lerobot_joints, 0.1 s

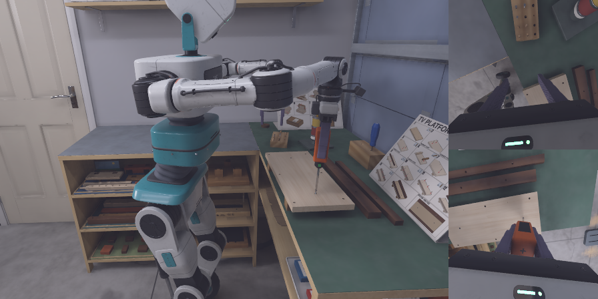R joints 96 10 -89 74 -84 94 65, 499 -14 206, -2 0 -100, -1 -100 0, 42. L joints 104 97 -99 126 92 -95 -59, 302 420 172, 0 0 -100, 100 3 0, 81. Torso joints 388. Base. Camera 412 -894 542, -24 90 -36, 97 25 -2
{"right_j1.pos": 95.7, "right_j2.pos": 9.9, "right_j3.pos": -88.6, "right_j4.pos": 74.0, "right_j5.pos": -84.1, "right_j6.pos": 94.5, "right_j7.pos": 65.2, "right_grip.pos": 33, "left_j1.pos": 103.8, "left_j2.pos": 96.9, "left_j3.pos": -98.8, "left_j4.pos": 126.4, "left_j5.pos": 91.8, "left_j6.pos": -95.1, "left_j7.pos": -58.7, "left_grip.pos": 63, "t1.pos": 387.6, "forward.pos": 0.0, "left.pos": 0.0, "turn_left.pos": 0.0}

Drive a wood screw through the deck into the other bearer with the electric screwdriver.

{"right_j1.pos": 95.4, "right_j2.pos": 9.9, "right_j3.pos": -88.8, "right_j4.pos": 73.9, "right_j5.pos": -84.3, "right_j6.pos": 94.2, "right_j7.pos": 65.1, "right_grip.pos": 25, "left_j1.pos": 103.8, "left_j2.pos": 96.9, "left_j3.pos": -98.9, "left_j4.pos": 126.3, "left_j5.pos": 91.7, "left_j6.pos": -95.0, "left_j7.pos": -58.7, "left_grip.pos": 63, "t1.pos": 387.6, "forward.pos": 0.1, "left.pos": 0.0, "turn_left.pos": 0.0}
